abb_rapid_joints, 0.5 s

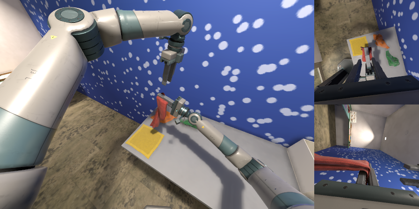R joints 35 28 -45 103 -97 10 -125, 701 17 451, 57 80 17, -8 -16 98, 7. L joints 115 3 -101 68 108 -96 -62, 670 -24 576, 10 14 -99, 82 -58 0, 39. Torso joints 898. Base. Head 3 40. Camera 142 3 852, 76 4 -65, 5 -100 0
T_ROB_R: MoveAbsJ [35.3,27.8,-44.7,103.4,-97.0,10.0,-124.8], vmax, fine, tool0;
T_ROB_R: g_MoveTo 7.0;
T_ROB_L: MoveAbsJ [115.4,2.9,-100.8,68.4,108.1,-95.7,-62.5], vmax, fine, tool0;
T_ROB_L: g_MoveTo 39.5;
Set_torso [897.7];
Set_base [0.0,0.0,0.0];
Set_head [3.0,40.2];

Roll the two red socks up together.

T_ROB_R: MoveAbsJ [37.6,28.2,-47.1,102.0,-101.2,9.8,-132.8], vmax, fine, tool0;
T_ROB_R: g_MoveTo 5.2;
Set_base [0.0,0.1,0.0];
Set_head [2.9,40.2];
